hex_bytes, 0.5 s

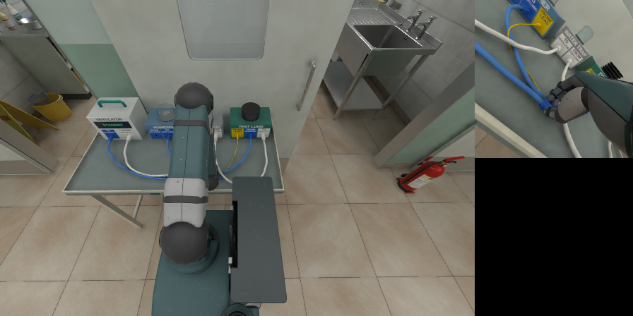R -125 857 491, 5 99 11, -4 -11 99, 12, tips 16 35 124, 24 64 126, 7 60 125. Base. Head -90 54. Camera 885, 0 81 58, 100 0 0

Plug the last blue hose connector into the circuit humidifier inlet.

7FA78D7FD95F8738ACFE68008008008008008007F67F2801800800800800800
